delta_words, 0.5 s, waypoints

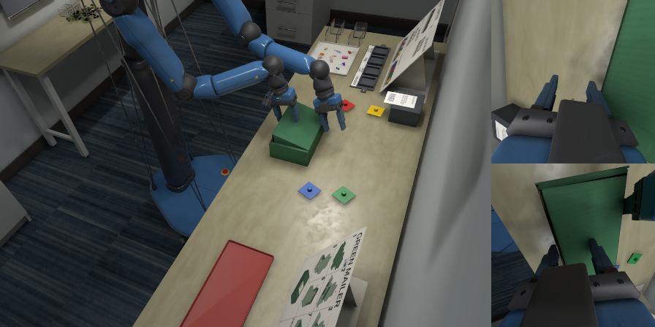R 78 1000 1158, 23 97 -11, 88 -25 -41, 61. L 250 1031 1122, 26 88 -41, -82 42 39, 57. Base. Camera 1923, -6 73 68, 100 8 0

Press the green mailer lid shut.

R left 7 down 21 away 3 tipaway 5 tipleft 11 open 2 L right 1 B500500500
